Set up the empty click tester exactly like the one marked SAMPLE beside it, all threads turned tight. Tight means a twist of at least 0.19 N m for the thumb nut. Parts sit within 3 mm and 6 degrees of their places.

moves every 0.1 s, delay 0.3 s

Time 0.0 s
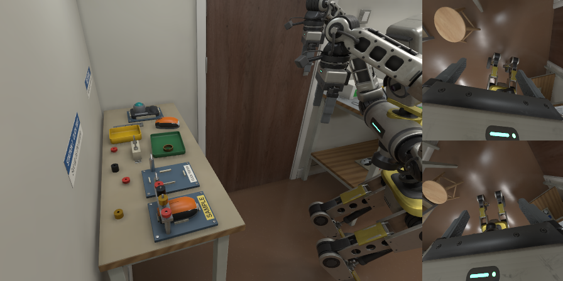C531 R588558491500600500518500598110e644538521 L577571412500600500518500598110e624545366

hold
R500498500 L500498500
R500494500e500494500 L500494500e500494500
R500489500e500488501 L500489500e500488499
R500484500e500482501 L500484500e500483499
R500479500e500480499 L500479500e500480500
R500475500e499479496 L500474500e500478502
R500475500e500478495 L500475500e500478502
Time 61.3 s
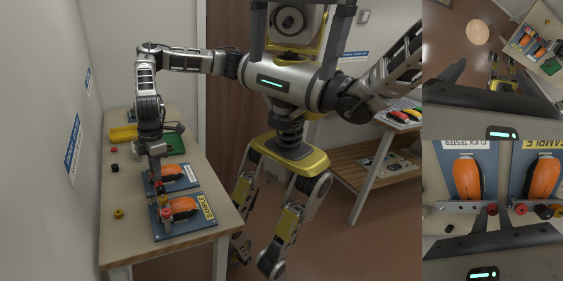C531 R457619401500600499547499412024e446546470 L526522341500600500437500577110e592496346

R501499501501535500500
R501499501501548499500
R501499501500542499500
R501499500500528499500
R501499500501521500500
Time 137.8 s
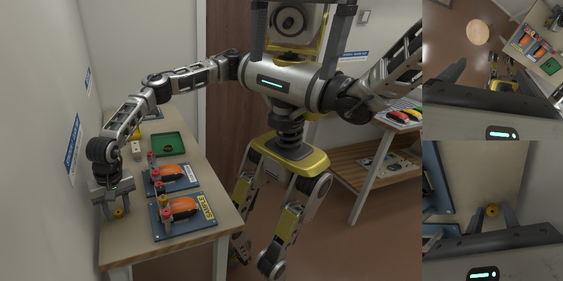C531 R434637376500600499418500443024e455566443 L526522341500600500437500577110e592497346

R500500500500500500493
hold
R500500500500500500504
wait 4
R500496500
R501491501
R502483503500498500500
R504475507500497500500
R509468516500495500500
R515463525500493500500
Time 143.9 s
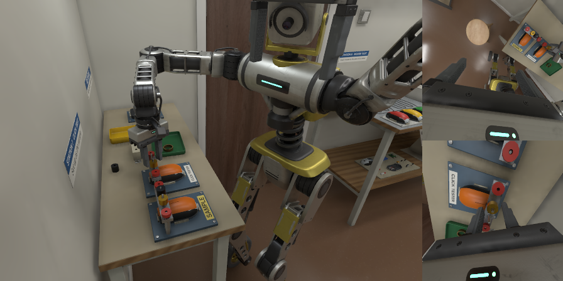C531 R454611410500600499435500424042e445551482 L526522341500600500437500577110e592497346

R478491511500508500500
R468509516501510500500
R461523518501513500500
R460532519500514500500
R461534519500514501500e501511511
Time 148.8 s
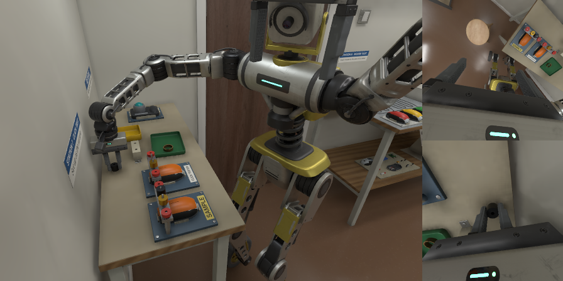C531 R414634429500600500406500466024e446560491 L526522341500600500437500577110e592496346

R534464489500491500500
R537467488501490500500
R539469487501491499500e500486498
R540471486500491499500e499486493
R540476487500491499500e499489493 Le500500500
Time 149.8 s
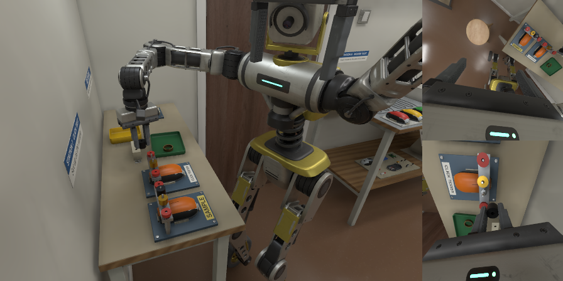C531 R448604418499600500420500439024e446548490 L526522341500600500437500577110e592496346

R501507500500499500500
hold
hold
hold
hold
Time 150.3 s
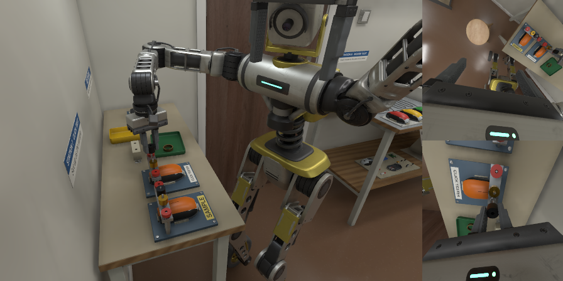C531 R452608417500600500423500436024e446549489 L526522341500600500437500577110e591497347

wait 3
R499501501
R499502501
R499504500
R500505500
R500505500
R500505500
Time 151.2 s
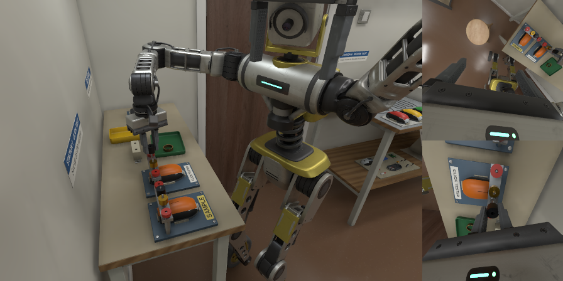C531 R451609417500600500423500436024e446549489 L526522341500600500437500577110e592497347

R500505500
R500505500
R500505500
R500505500
R500505500
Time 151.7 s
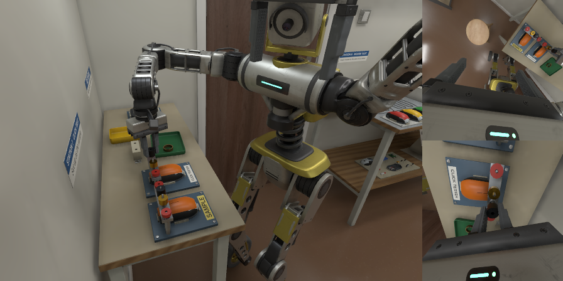C531 R451612417500600500423500436024e446551489 L526522341500600500437500577110e592497347

R500505500
R500505500
R500505500
R500505500
R500503500
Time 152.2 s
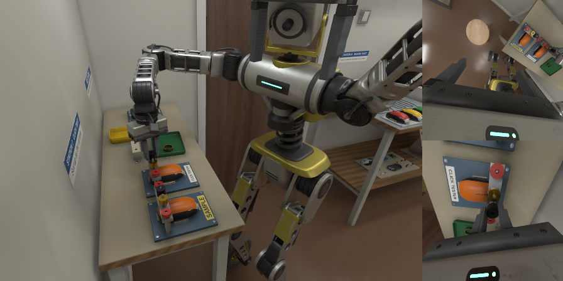C531 R451615417500600500423500436024e446552489 L526522341500600500437500577110e592497347

R500501500
hold
hold
R500500500500500500513
hold
hold
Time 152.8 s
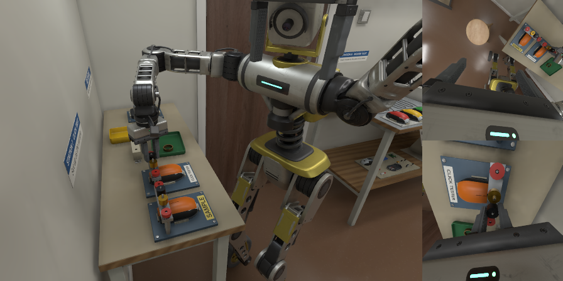C531 R451616417500600500423500436024e446553488 L526522341500600500437500577110e592497347

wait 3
R500487500
R501474501
R505468508
R511469516
R517470524
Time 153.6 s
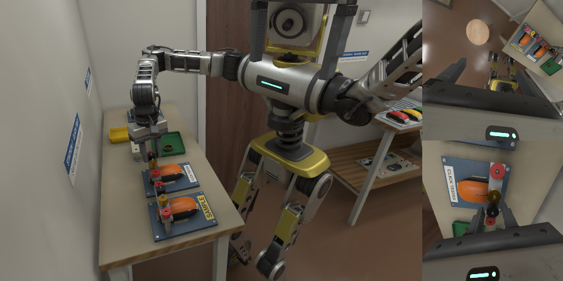C531 R451613417500600500423500436037e446551489 L526522341500600500437500577110e592497347

R521471529
R520475528
R516481524
R511487517
R506492510
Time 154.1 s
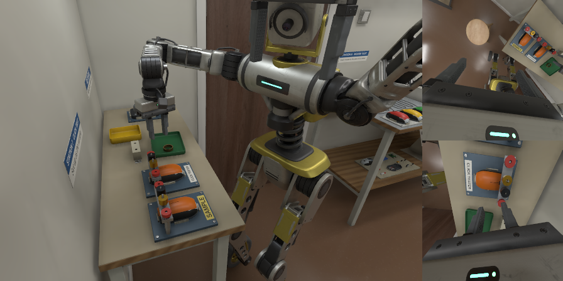C531 R459596428500600500423500436037e449546501 L526522341500600500437500577110e592497347

R503496504
R501499501
hold
hold
hold
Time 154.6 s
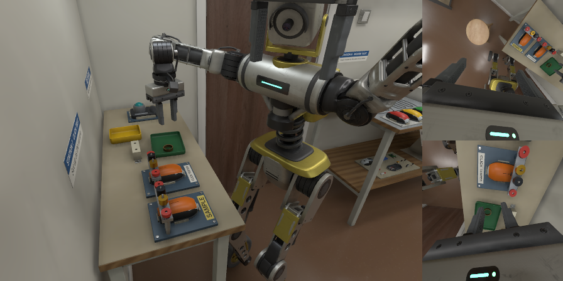C531 R464591435500600500423500436037e451545505 L526522341500600500437500577110e592497347

hold
hold
hold
hold
hold
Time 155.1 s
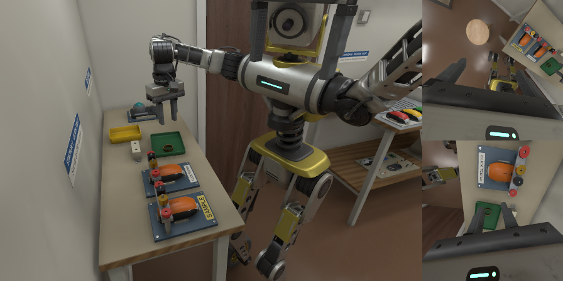C531 R464591435500600500423500436037e451545505 L526522341500600500437500577110e592497347

hold
hold
hold
hold
hold
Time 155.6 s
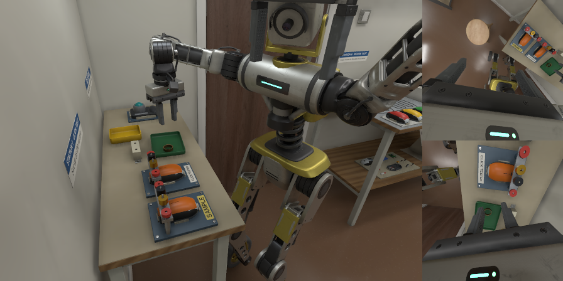C531 R464591435500600500423500436037e451545505 L526522341500600500437500577110e592497347

done
